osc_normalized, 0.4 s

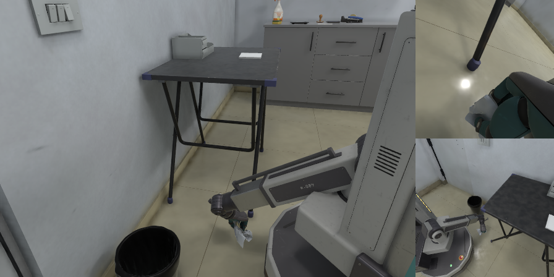R 474 167 61, 1 0 -100, 5 -100 0, 0, tips 16 41 121, 21 58 122, 4 54 123, -13 52 120, -27 53 107. Camera -279 727 1013, 78 -43 -46, -49 -87 -2

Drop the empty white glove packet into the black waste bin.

[-0.011, 0.065, 0.219, 0.000, 0.000, 0.000, 1.00, 0.000, 0.000, 0.000, 0.000, 0.000, 0.000, 0.000, 0.000, 0.000, 0.000, 0.000, 0.000, 0.000, 0.000, 0.000]
